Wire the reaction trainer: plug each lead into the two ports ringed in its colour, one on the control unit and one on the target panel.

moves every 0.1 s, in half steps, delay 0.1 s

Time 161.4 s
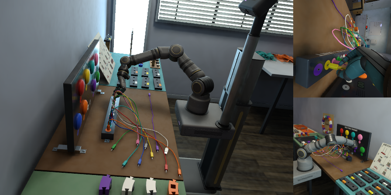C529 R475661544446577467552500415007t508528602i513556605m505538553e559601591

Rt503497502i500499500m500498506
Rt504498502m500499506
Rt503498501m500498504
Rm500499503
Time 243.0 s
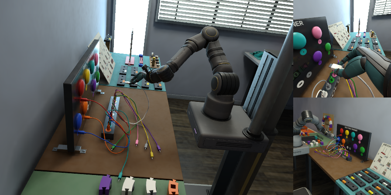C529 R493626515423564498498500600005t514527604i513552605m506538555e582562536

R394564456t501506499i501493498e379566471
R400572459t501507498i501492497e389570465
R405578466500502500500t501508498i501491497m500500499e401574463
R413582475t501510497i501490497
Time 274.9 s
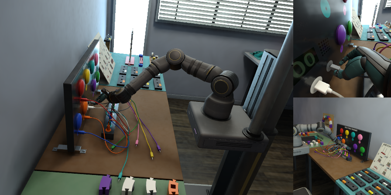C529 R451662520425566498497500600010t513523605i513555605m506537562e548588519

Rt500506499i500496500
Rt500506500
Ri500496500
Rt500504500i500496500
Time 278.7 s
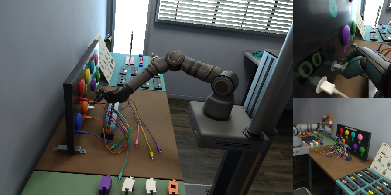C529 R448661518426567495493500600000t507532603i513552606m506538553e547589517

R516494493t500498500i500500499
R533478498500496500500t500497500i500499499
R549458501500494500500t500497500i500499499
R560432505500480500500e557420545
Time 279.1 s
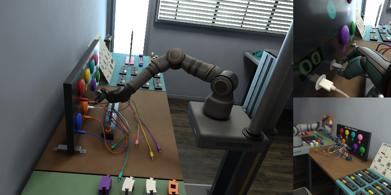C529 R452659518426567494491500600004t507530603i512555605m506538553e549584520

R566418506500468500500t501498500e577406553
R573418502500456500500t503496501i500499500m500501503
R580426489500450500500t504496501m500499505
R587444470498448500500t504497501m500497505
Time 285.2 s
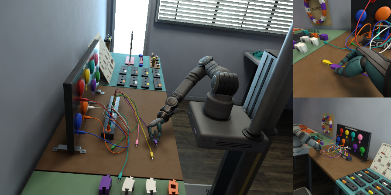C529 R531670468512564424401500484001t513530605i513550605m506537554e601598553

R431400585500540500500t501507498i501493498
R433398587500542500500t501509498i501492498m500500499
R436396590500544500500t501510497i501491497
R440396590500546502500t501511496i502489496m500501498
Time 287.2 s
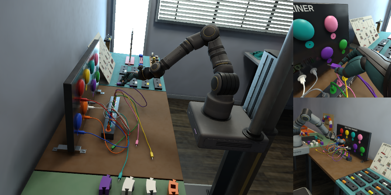C529 R479637537430564469460500592001t514531604i513550605m506538553e582560534

R413582530502548498500
R418594513502548498500e388598481
R423600500502546498500
R428600495500542498500
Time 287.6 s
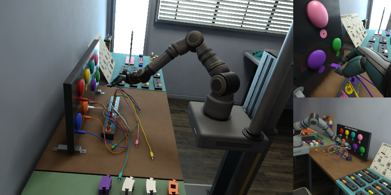C529 R465649544424564488484500599001t514530604i513550605m506538553e564573531

R436582492500532498500
R447556492500520500500
R464530495
R480514496t501510497i502490497
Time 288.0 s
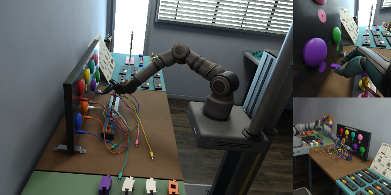C529 R455661543423564501501500600001t514530604i513550605m506538553e553586526

R492504499500502500500t500506498i501494498
Rt500505498i501495498m500499501
R498500500t500505499
Rm500499502
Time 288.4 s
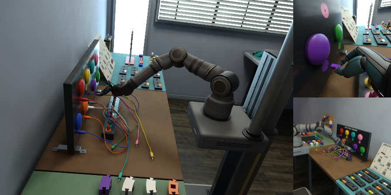C529 R454662543423564502502500600002t514530604i513550605m506538553e553587525

hold
hold
hold
R500500498501496504500
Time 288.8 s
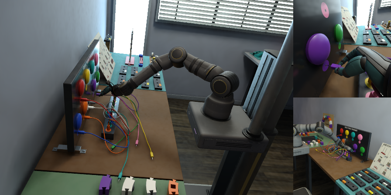C529 R454662543423564502502500600001t514530605i513550605m506537555e553587525

R501500496500492508500
R496502499500492510500
R491504502
R487506502
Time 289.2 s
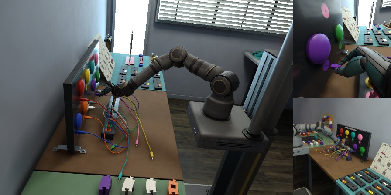C529 R453662543421561499499500600001t514530605i513550605m506537555e553587526

R487504502
hold
hold
Rt502505498
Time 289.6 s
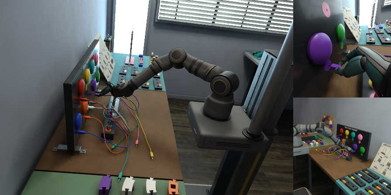C529 R452662543421561499499500600001t513530605i513550605m506537555e552588526

Rt502506498
Rt503507498i501493498
Rt502509498i501492498m500501499
Rt502510497i501491497
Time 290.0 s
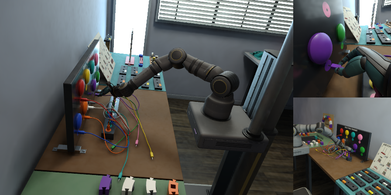C529 R452662543421561499499500600001t514530605i513550605m506537555e552589526

Rt502511496i502489496m500501498
R496500499500498500500t503518492i503482492m499500500
R492498499500494500500t504527487i505474487
R488498498500490500500t504530484i506471484
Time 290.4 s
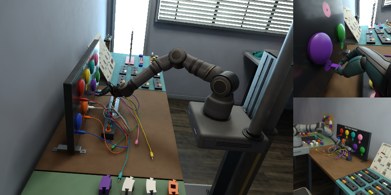C529 R452662543421561498498500600000t514531604i513550605m505538554e552589526

R486498499500486500500t505531483i507470483m500500499
R484500499500486500500t504531483
R482500497500488500500
R483500493t504530483i507470482
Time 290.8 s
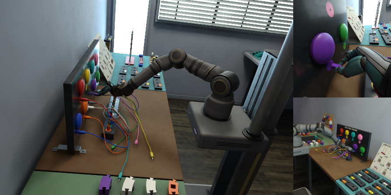C529 R450662543421561494492500600000t514532604i513550605m505538553e553589526

R481500490500494500500
R483502491
R485500495
hold
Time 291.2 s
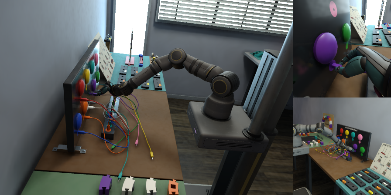C529 R449662542421561492490500599000t515532604i513550605m505538553e552589526

hold
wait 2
R493502495t501516493i503483493
R499500496t501500500i500499500
R507498495t500499500i500501500
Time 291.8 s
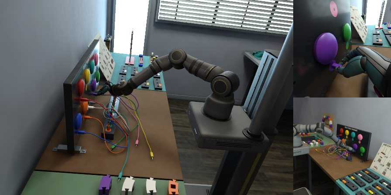C529 R449662542421561491489500599000t515532604i513550605m505538553e553589526

R517492497t500498500i500501500
R536476501500498500500t500498500i500501500
R556456505500496500500t500497500i500500499e545440531
R575426504500486500500e568412537
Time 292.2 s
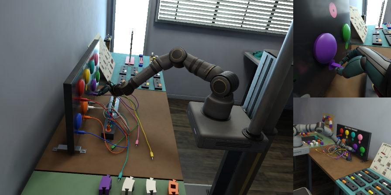C529 R452660542421561491489500599004t515530604i513554606m505538553e555584528

R584408496500476500500t500496500m500500502e587396537
R586414463500468498500t499496500m500498504e589396525
R585432427502464498500i500500501m500500504
R579454395502462498500m500500503
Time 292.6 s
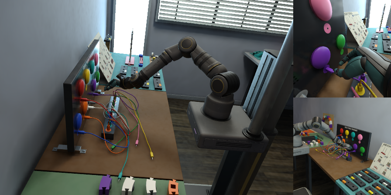C529 R464647540423561482477500597007t514526604i513554605m505537555e568569533

R574468378500462498500t499499500m500498504
R570476369500462498500m500500505
R568478364500464498500
R564480364500462498500m500501503e529462485
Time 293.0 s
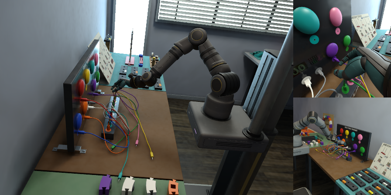C529 R476642521428562468459499591008t513525604i513554606m505536560e575560531

R563482361500462498500e523468484
R557486360500462498500e513478484
R549492359500462498500
R542502355500462498500
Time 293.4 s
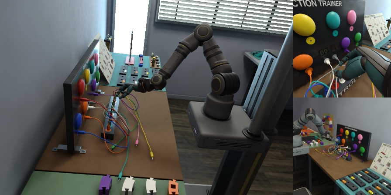C529 R486640499436562455442499581008t513525604i513554606m505536562e578556528

R535512356500462498500
R529522355500462500500
R527530355500462500500
R527538357500464500500e430544483
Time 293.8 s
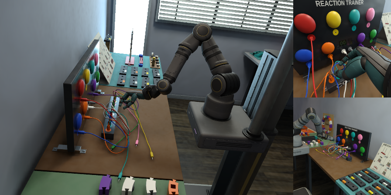C529 R492641476447563443427499568008t513525604i513554606m505536562e571558525

R529544359500464498500e427550478
R528550361500466498500e422558471
R530552361500464498500e422564461
R528556361500464498500e423566453
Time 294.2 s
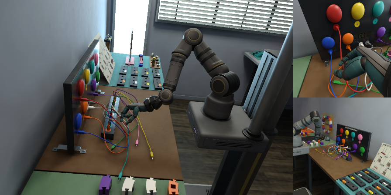C529 R496648454459563435415499553008t513525604i513554606m505536562e559566521

R526560364500464498500e427570445
R517576377500464498500e431580446
R512588394500464498500e438590450
R504592423500468500500e452586462
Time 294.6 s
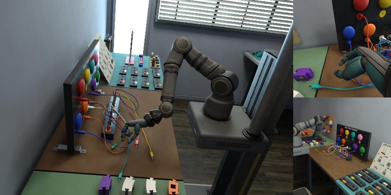C529 R500658433472564428407500536008t513525604i513554606m505536562e548578513

R501580453502474500500e469574480
R500556478e483550491
Re493526497
hold
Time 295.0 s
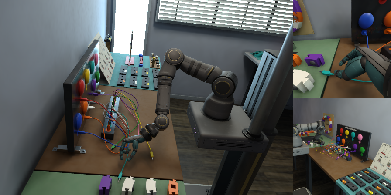C529 R501670425482564426403500523008t513525604i513554606m505536562e544587510

hold
hold
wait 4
R493514482500498500500
R488528465
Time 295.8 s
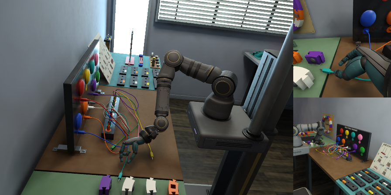C529 R501671425483565426403500522008t513525604i513554606m505536562e544588510

R486538455500496500500
R486538455
R489534461
R492528466
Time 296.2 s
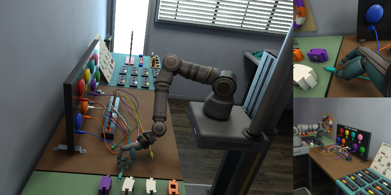C529 R499676418484565425402500521008t513525604i513554606m505536562e541594504

R494520477
hold
hold
Rt499501501i500497500
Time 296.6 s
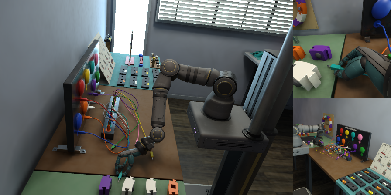C529 R498679415484565425402499521008t513525604i513553606m505536562e540596501

Rt499503501i500495500
Ri500494500
Rt499505500i501494500
Rt499506500i501494500
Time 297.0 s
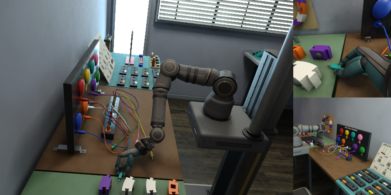C529 R498679415484564425402500521004t514526605i513549606m505536562e540596501

Rt499506498i501495498
Rt499510497i501491496m500500498
Rt499514495i502487494m500500497
R500500502i502488495
